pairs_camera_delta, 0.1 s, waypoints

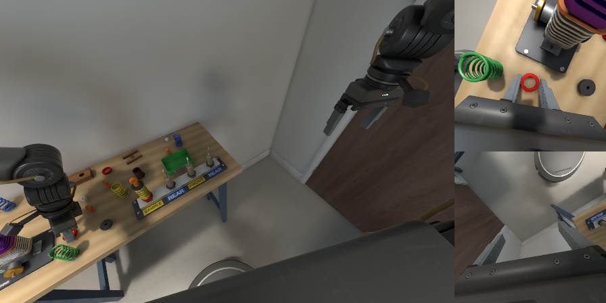R 328 -67 430, 0 66 75, -97 18 -15, 110. L -521 268 518, -27 82 50, -74 -51 44, 37. Base. Camera 582, 0 -66 -75

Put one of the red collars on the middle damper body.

R: position x=+0 y=+0 z=+0 | L: position x=+1 y=-66 z=-74 rotation rx=+0.1 ry=+0.1 rz=-0.7 grip=-36 | base forward=+0 left=+0 turn_left=+0.0
